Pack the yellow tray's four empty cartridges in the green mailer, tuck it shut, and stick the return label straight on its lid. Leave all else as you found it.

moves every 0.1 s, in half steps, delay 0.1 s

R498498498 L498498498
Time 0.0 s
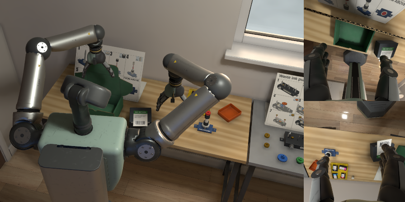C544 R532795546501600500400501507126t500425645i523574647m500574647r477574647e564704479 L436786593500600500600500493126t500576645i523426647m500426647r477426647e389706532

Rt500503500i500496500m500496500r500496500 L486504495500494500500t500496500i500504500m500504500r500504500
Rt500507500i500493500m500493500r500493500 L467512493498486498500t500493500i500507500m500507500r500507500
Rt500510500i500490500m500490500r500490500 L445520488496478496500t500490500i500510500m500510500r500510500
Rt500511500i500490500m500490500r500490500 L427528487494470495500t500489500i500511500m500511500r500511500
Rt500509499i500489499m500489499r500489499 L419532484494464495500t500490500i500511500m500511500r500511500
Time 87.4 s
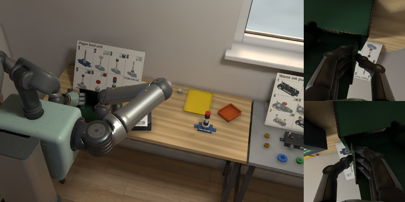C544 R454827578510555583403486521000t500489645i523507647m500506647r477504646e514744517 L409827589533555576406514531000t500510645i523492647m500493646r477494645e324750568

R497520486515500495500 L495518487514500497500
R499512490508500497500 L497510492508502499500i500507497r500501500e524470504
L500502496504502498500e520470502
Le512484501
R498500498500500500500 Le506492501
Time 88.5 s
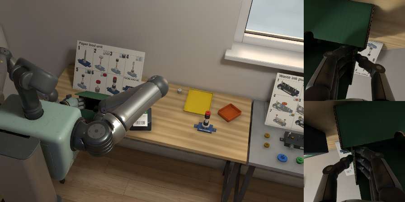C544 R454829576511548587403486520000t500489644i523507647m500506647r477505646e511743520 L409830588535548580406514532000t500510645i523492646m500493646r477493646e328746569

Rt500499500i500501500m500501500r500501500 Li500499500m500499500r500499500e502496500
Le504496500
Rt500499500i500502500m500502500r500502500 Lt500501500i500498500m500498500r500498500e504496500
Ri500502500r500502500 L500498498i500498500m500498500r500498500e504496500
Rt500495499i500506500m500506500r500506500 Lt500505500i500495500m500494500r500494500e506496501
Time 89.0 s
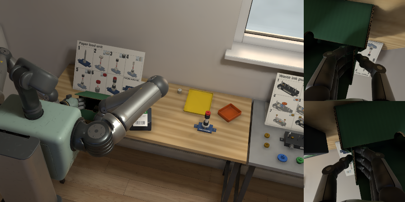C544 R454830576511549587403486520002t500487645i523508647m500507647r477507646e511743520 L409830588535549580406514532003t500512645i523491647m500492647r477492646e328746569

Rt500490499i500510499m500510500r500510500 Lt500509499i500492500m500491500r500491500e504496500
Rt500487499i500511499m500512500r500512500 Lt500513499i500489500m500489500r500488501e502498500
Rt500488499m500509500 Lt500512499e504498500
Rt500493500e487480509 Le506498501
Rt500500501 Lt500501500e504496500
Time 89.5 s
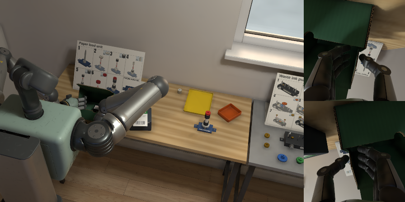C544 R454830576511549587403486520026t500475644i523519646m500519647r477519646e511743520 L409830588535549580406514532026t500524645i523480647m500481647r477481647e328746569

R497494492t500504501e498492502 L497494486t500498500r500499500e484524498
R494488479e517516488 L493484465e445576488
R489484467t500504500e539552470 L483476450498500498500e411618469
R488482461500500500500e549580453 L475468445494498495500e393626445
R493480465e543568452 L474468459493498493500e406592440
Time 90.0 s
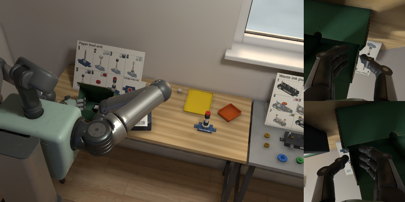C544 R453828572511549586403486520025t500477645i523520646m500520647r477520646e519754512 L406827581535550579406515532027t500524644i523479647m500479647r477479647e309770561

R501482472e525530468 L478476484491498491500e436540459
R504486480500498502500e516506482 L486482501491498489500e455520469
R504488482e516502482 L491486507489498489500e460540460
R504488482498498502500e516500480 L487488509489498491500e465566446
R506488484498498504500e504466500 L485488505491496493500e482558458
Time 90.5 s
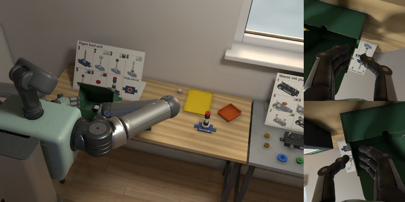C544 R454824565509550586403485519024t500478645i523520646m500520647r477520646e525759504 L401823579537555575407526527026t500523644i523479647m500479647r477479647e295784548

R511492489496498504500e490424521 L488488503493496493500e496538478
R507498493494496503500e470388537 L489490505493498493500e501522488
R505502492493496505500e443358546 L489494507493498493500e497508490
R527496495494500501500e432344531 L487494507492496495500e494502497
R537492496494502501500e490410481 L487492505492496495500e494494497
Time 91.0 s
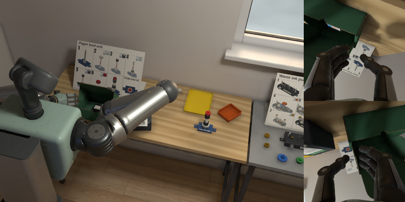C544 R455823563504554584403482516024t500478645i523520646m500520647r477520646e514727513 L397821581539559571408533522026t500523644i523479647m500479647r477479647e294789544

R529492495494500503500e561500434 L490492501492498495500e490490499
R539490496493496507500e597538393 L487490505487498491500
R552484499489492511500e598534365 L478484514478494484500
R554482503487490513500e576522367 L470478517474492481500
R549486511484490515500e551518389 L472474515470492479500
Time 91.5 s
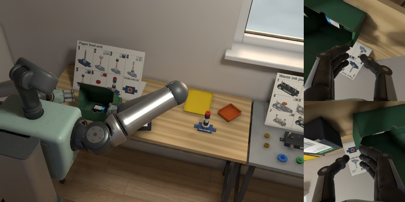C544 R467820563498561580404477515024t500478645i523520646m500520647r477520646e535731485 L392818583542565564412545513026t500523644i523479647m500479647r477479647e286782541

R538492522482490514500e530516427 L483474510470492479500
R531496531480492514500e514514465 L493470509470492479500
R526500541480492514500e505508490 L501468506470492479500
R519500546482492516500e499506508 L504468504470492479500
R511500545482492514500e496508522 L504470502472494479500
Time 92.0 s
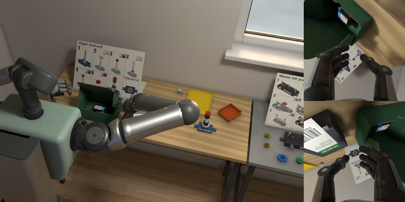C544 R476820571483572568407466512024t500478645i523520646m500520647r477520646e539734475 L390810586552571548423563490026t500523644i523479647m500479647r477479647e281775540

R511500547482490514500e493508529 L502468500472494479500
R511500549482490514500e490508535 L502468500470492479500
R511500549482492514500e485510545 L504468502470492479500
R511502549482492514500e481502550 L504468502470492479500
R513502550482490514500 L504468502472492479500
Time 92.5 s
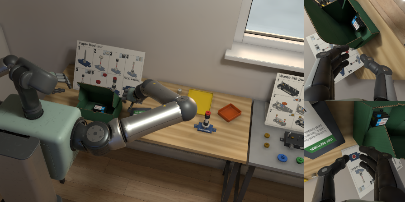C544 R480820584467578553411455511024t500478645i523520646m500520647r477520646e535736485 L391802586563571532438571466026t500523644i523479647m500479647r477479647e279771539

R513500550484490515500 L502470502472492479500
R511500547484492515500 L502470502470492479500
R509502551482492514500 L504470500470492479500
R505506555482492514500 L506470501472492479500
R491512553484492515500 L512470499472492479500
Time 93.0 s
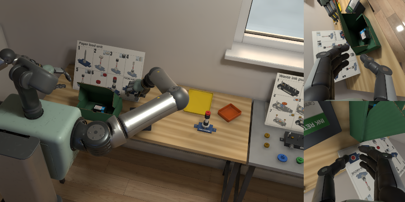C544 R482821598451580536418444511024t500478645i523520646m500520647r477520646e526738502 L393794587575564518456568442026t500523644i523479647m500479647r477479647e278771538

R471518549487494511500 L521470494470492477500
R462520542491496507500 L529472489470494477500
R461520532495498506500 L538472486472494479500
R468516521 L535476488478494484500
R479510512500500500500 L527482491485494488500
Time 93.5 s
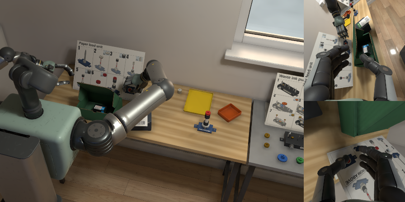C544 R474827610443578526422439513024t500478645i523520646m500520647r477520646e514744517 L400786585586551508473556422026t500523644i523479647m500479647r477479647e281775540

R487504507 L515490493491496493500
R494502501500500500500 L507496495
hold
hold
hold
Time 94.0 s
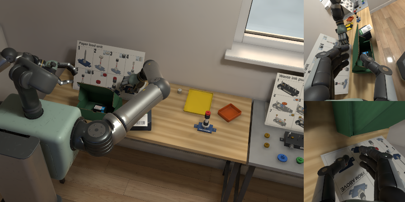C544 R472828612443578526422439513024t500478645i523520646m500520647r477520646e513744518 L403784584588548507478553418026t500523644i523479647m500479647r477479647e282777540

hold
R490512497500498500500 L513512489504500498500
R478526498 L528526485508498497500
R472534499500498500500 L536528486508498497500
R474534499 L535524489506498499500
R474532499 L537522496
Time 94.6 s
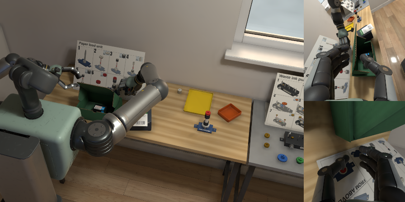C544 R466835612442578524422439512024t500478645i523520646m500520647r477520646e510749521 L410790582588546510479557421026t500523644i523479647m500479647r477479647e285782541

R476528500e482516514 L536518500
R478526502e482516516 L536516502
R478526500e482516514 L534516501
R480524500e483520510 L530514501
R484516500 L524510502
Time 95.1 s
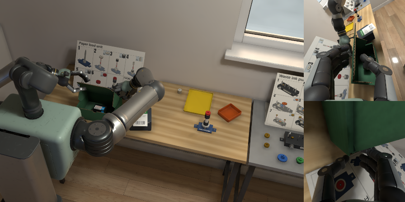C544 R460843613442578524422439512024t500478645i523520646m500520647r477520646e506753523 L420795583588546511480557421026t500523644i523479647m500479647r477479647e293787545

R490510497 L514506499
hold
hold
hold
Li500502500m500502500r500502500
Lt500496501i500505500m500505500r500506500
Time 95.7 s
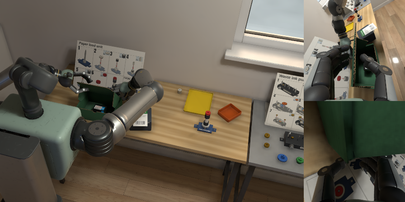C544 R459845613442578525422439512024t500478645i523520646m500520647r477520646e506754524 L421796583588546511480557421026t500523644i523479647m500480647r477479647e295788545

hold
Lt500496500i500505500m500505500r500506500
Lt500495500i500505500m500505500r500506500
Lt500494500i500505500m500505500r500506500
Li500505500m500505500r500506500
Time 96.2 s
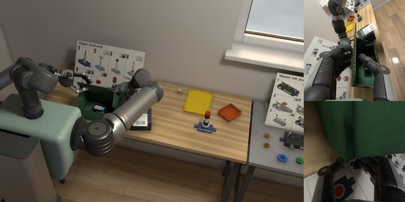C544 R459845613442578525422439512024t500478645i523520646m500520647r477520646e506754524 L421796583588546511480557421014t500518645i523486647m500487647r477488647e294788545

Lt500495500i500505500m500505500r500506500
Lt500495500i500505500m500505500r500506500
Lt500495500i500505500m500505500
Lt500495500i500506500m500505500r500501499
Lt500495500m500504500
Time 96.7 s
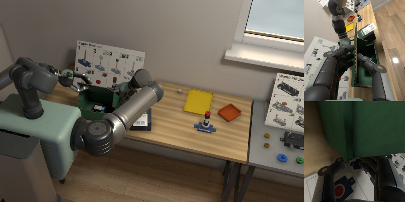C544 R459845613442578525422439512024t500478645i523520646m500520647r477520646e506754524 L421796583588546511480558421001t500512645i523493647m500493647r477493648e294788545

R500498498 Lt500496498i500502499m500502499r500505498
Lt500489494i500505497m500506497r500510497
Lt500482490i500509495m500510495r500513495
Lt500480489i500510495m500511495r500513495
L500498496502500498500t500480489i500510495m500511495r500513494
L501500494510500497500
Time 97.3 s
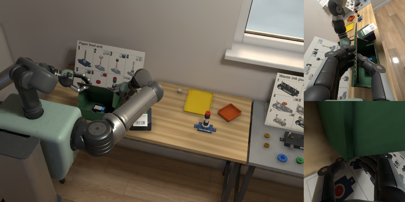C544 R459845613442578525422439512024t500478645i523520646m500520647r477520646e506754524 L422796583588546511480558421000t500510645i523494646m500494646r477495647e295788545

L499504492517500496500
L497506490519500496500r500512495
L497506490521500494500
L499506492521500494500
L499506492523500494500
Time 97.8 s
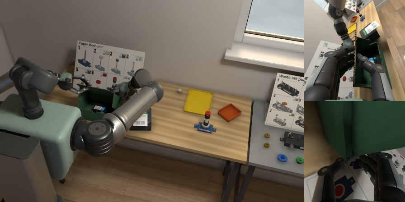C544 R459844613442578525422439512024t500478645i523520646m500520647r477520646e506754524 L421798581590539519483572433000t500510644i523493646m500495646r477496647e290791539

L499506492521500494500
L499506492521500496500i500513494r500509496
L499506492521500496500
L499506494521500494500e488508479
L499506494523498494500
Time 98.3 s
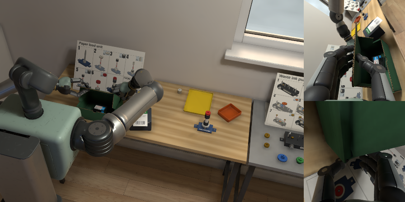C544 R459845613442578525422439512024t500478645i523520646m500520647r477520646e506754524 L421800580592530525487584448000t500510644i523492647m500495646r477497646e286794533

L499506492523498494500
L499506492521500496500
L499506494521500496500
L499510492527500495500t500481490i500516493r500506497
L499514490531500493500
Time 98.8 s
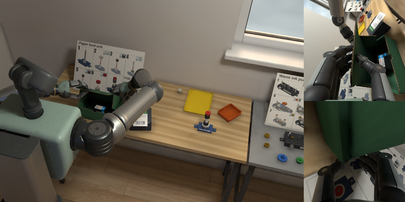C544 R459845613442578525422439512024t500478645i523520646m500520647r477520646e506754524 L420802579593519530491594466000t500510644i523491647m500494647r477498646e284798526

L499514492533500491500
L499516494535498491500
L499516494537498492500
L498518496537498492500
L500518498535498493500
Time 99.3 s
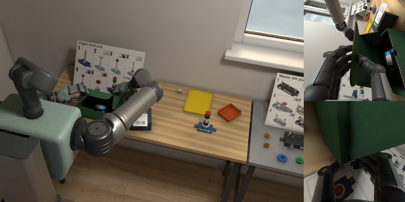C544 R459845613443578525422439512024t500478645i523519646m500520647r477520646e506754524 L420806577594501534500600497000t500510644i523490647m500494647r477498646e284804518

Ri500501501 L500516498535498493500i500518492m500511494r500504498
L500516498535498491500
L502518500535498491500
L502516502535498493500
L502516504535498493500
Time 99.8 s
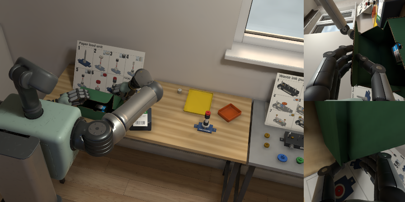C544 R459845614443578525422439513024t500478645i523519647m500520647r477520646e506754524 L420811577594484531507596528000t500510644i523491647m500494646r477498646e287810514

Ri500502500 L502516504535498491500
L502514504535498491500
L503514506535498493500
L503514508535498493500
L503512508535500491500
